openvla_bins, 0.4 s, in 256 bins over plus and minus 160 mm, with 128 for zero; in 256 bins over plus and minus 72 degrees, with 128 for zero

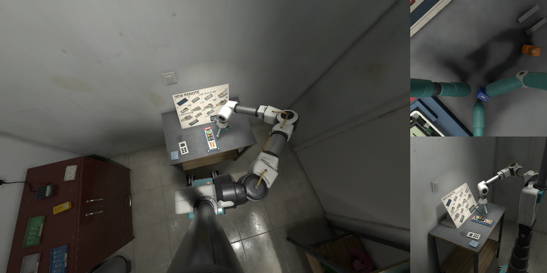R 127 -42 1169, 0 36 93, 60 75 -29, 20, tips 0 -17 167, 14 8 167, -14 8 168. Base. Camera 1069, 0 -36 -93

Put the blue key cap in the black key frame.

129 129 128 128 128 128 15 128 132 128 125 126 128 132 126 128 128 128 128
